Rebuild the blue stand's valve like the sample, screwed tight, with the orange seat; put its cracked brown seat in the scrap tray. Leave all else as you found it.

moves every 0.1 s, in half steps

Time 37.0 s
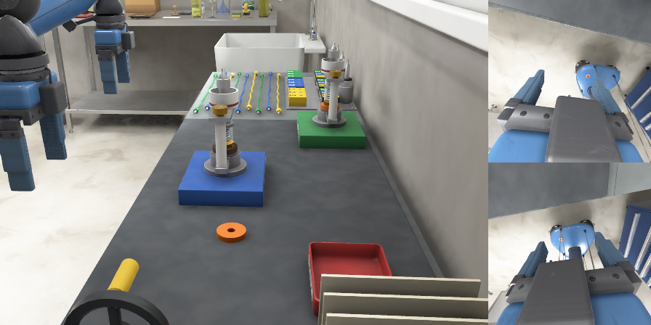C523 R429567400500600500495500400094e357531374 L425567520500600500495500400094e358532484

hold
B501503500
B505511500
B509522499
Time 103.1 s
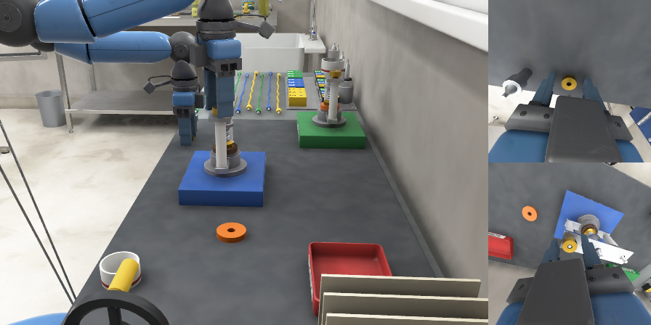C523 R487564458500600500456500590044e411518440 L462606537500600500494500400057e383536535

R500504500
hold
hold
R500498500
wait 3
R500500500500500500460
R500500500500500500460
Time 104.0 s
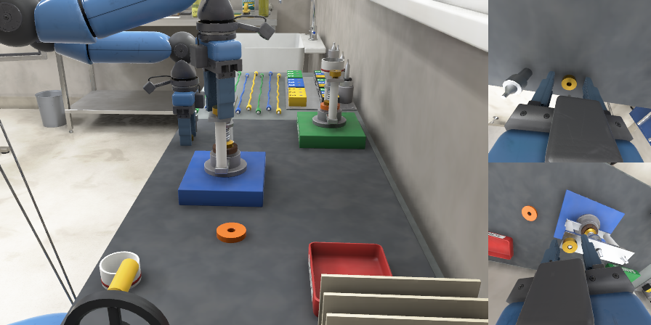C523 R488564458500600500456500590044e411518440 L462606537500600500494500400057e383536535

R500500500500500500460
hold
R498498501500500500460
hold
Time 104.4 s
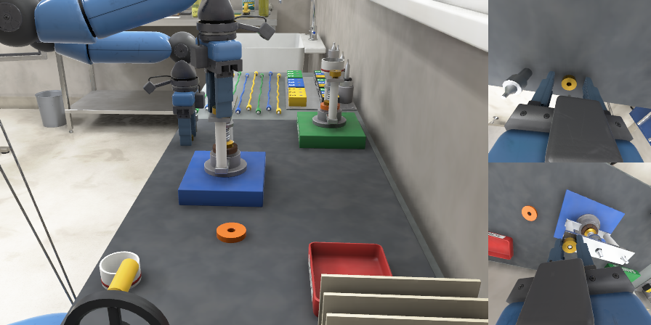C523 R488564458500600500456500590027e411518440 L462606537500600500494500400057e383536535

hold
hold
R498498501500474500500
R498498501500426500500
R498498501500394500500
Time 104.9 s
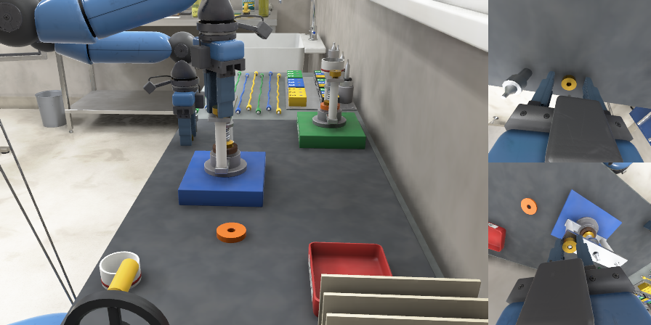C523 R488564458500600500434500575027e411518440 L462606537500600500494500400057e383536535

R498498501500386500500
R498498501500384500500
R498498501500384500500
R498498501500384500500
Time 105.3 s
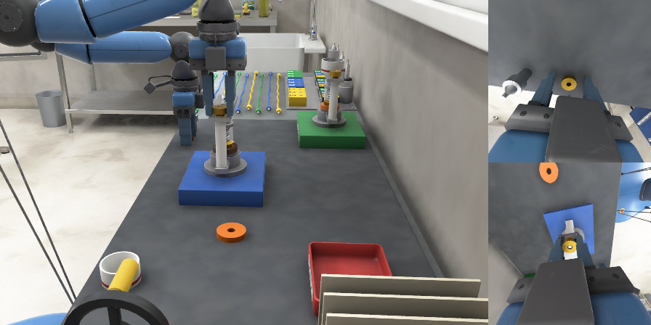C523 R488564458500600500400500496027e411517441 L462606537500600500494500400057e383536535

R498498501500384500500
R498498501500382500500
R498498501500382500500
R498498501500384500500
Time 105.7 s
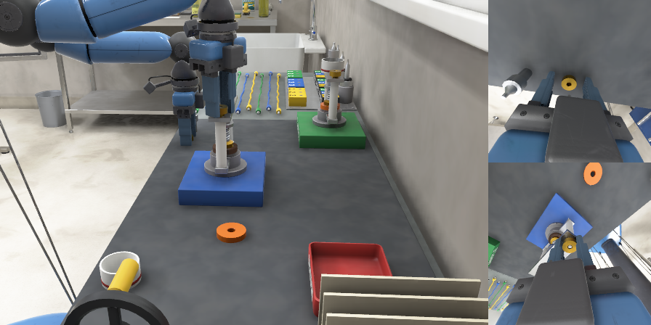C523 R488564458500600500441500419027e411517441 L462606537500600500494500400057e383536535

R498498501500384500500
R498498501500384500500
R497498499500384500500
R497498499500384500500
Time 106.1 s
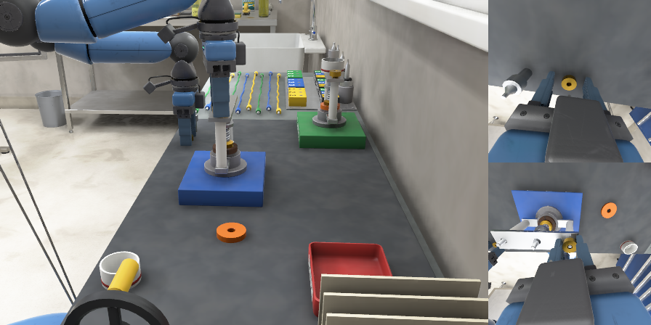C523 R488564458500600500526500403027e411517441 L462606537500600500494500400057e383536535

R497498499500384500500
R497498499500384500500
R497498499500384500500
R497498499500384500500
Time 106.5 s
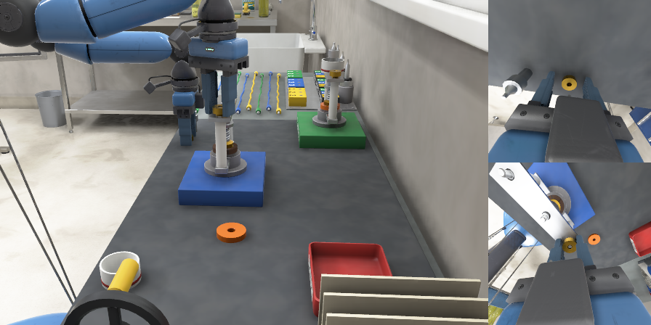C523 R488564458500600500592500460027e411518441 L462606537500600500494500400057e383536536

R497498499500384500500
R497498499500384500500
R497498499500384500500
R497498499500382500500
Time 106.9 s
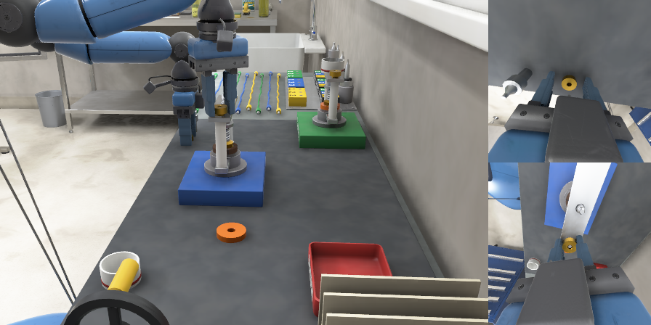C523 R488564458500600500589500547027e411518441 L462606537500600500494500400057e383536535

R497498499500384500500
R497498499500384500500
R498498501500384500500
R498498501500410500500
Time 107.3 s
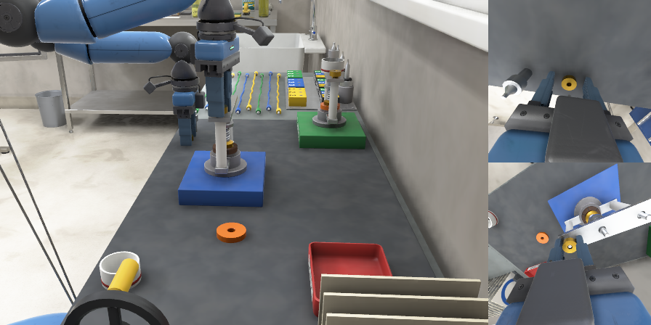C523 R488564458500600500519500598027e411518440 L462606537500600500494500400057e383536535

R498498501500458500500
hold
hold
R497498499500500500510
R498498501500500500509
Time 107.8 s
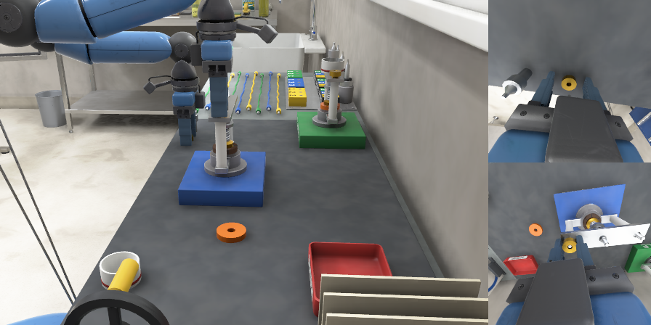C523 R488563458500600500500500600027e411518440 L462606537500600500494500400057e383536535

hold
hold
R499498498500508500500
R502500499500550500500
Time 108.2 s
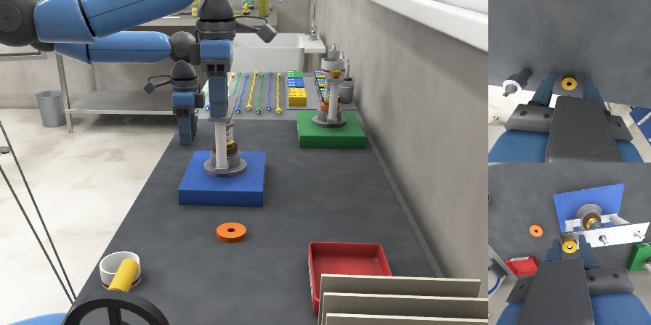C523 R487563458500600500508500600036e411518441 L462606537500600500494500400057e383536535

R502500499500594500500
R500500500500612500500
R500500500500616500500
R500498500500616500500
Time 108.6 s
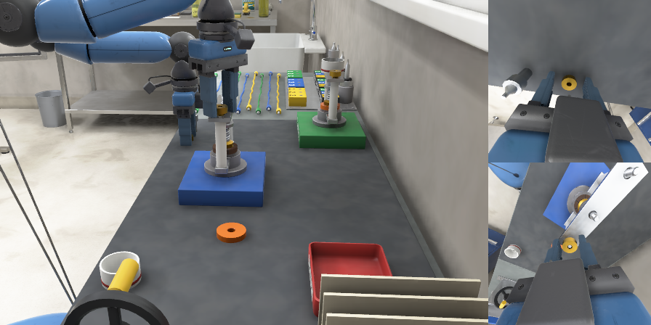C523 R488563458500600500581500559036e411517441 L462606537500600500494500400057e383536535

R498498501500616500500
R498500501500616500500
R500500500500616500500
R500500500500616500500
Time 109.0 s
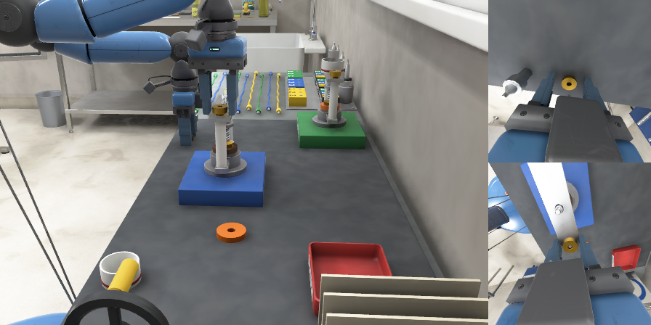C523 R488563458500600500597500474036e411518441 L462606537500600500494500400057e383536535

R499500498500616500500
R499500498501616502500
R500498500501616502500
R500498500500616500500
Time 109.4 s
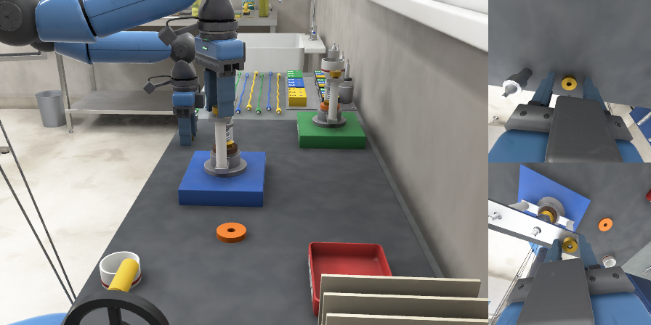C523 R488563458500600500540500408036e411517441 L462606537500600500494500400057e383536535

R500500500500616500500
R500500500500616500500
R500498500500616500500
R498498501500616500500
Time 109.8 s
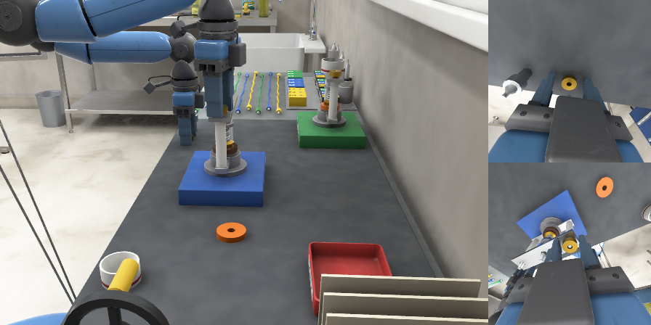C523 R488563458500600500453500412036e411517441 L462606537500600500494500400057e383536535

R498500501500616500500
R500500500500616500500
R500500500500616500500
R500498500500616500500
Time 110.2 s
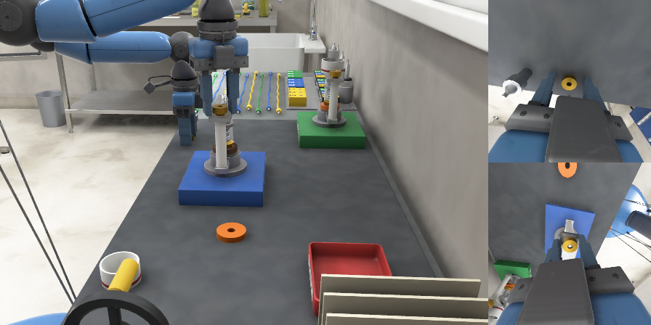C523 R488563458500600500402500481036e411517441 L462606537500600500494500400057e383536535

R499500498500616500500
R499500498500616500500
R498500501500616500500
R498498501500616500500
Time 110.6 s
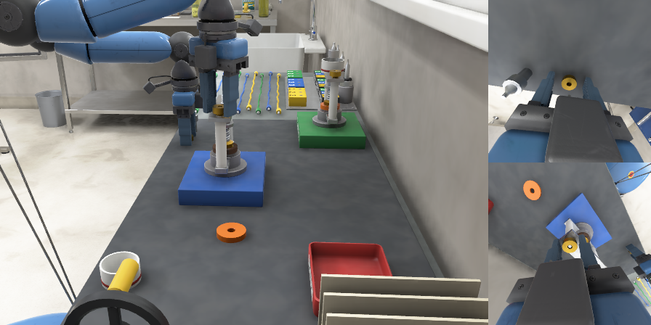C523 R488563458500600500424500565036e411517441 L462606537500600500494500400057e383536535

R500498500500608500500
R500500500500566500500
R500500500500522500500
hold
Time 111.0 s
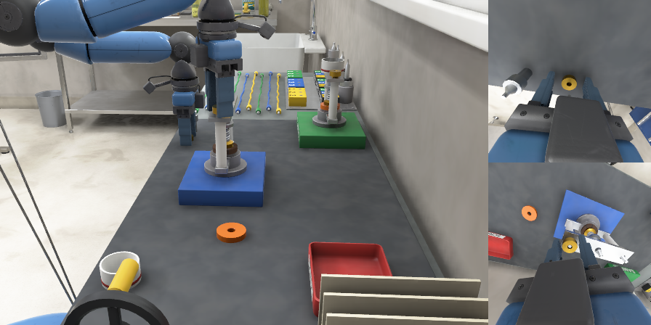C523 R488563458500600500456500590036e411517440 L462606537500600500494500400057e383536535

hold
R500498500500500500486
hold
hold
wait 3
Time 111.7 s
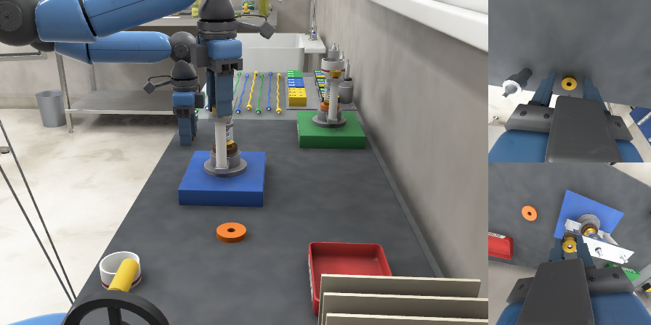C523 R488563458500600500456500590027e411517440 L462606537500600500494500400057e383536535

R500500500500492500500
R500500500500450500490
R500500500500406500500
R500500500500388500500
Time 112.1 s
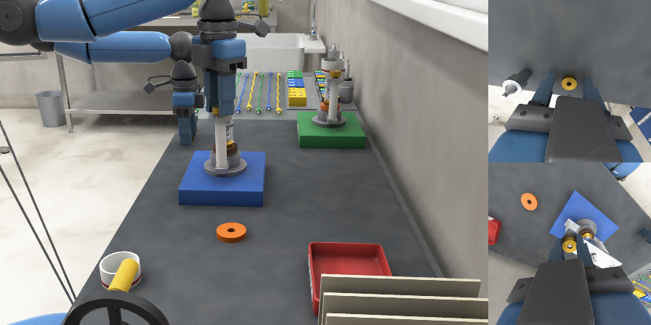C523 R488563458500600500426500567027e411517441 L462606537500600500494500400057e383536535

R500500500500384500500
R500500500500384500500
R500500500500384500500
R500500500500384500500
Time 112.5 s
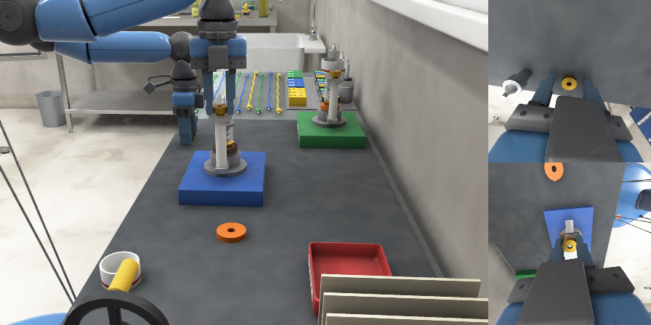C523 R488563458500600500401500485027e411517441 L462606537500600500494500400057e383536535

R500500500500384500500
R500500500502382499500
R500500500502382499500
R500500500500384500500
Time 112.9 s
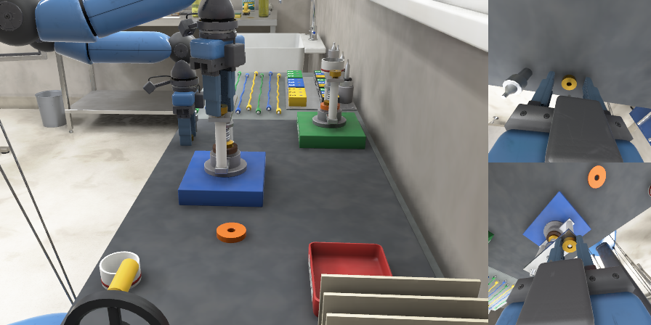C523 R488563458500600500451500413027e411517441 L462606537500600500494500400057e383536535

R500500500500384500500
R500500500500384500500
R500500500500384500500
R500500500500384500500
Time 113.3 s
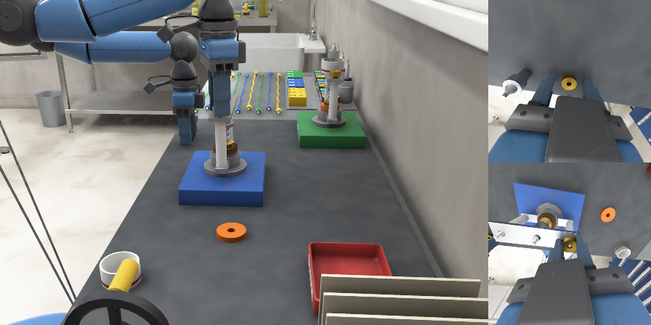C523 R488563458500600500537500407027e411517441 L462606537500600500494500400057e383536535

R500500500500384500500
R500500500500384500500
R500500500500384500500
R500500500500384500500
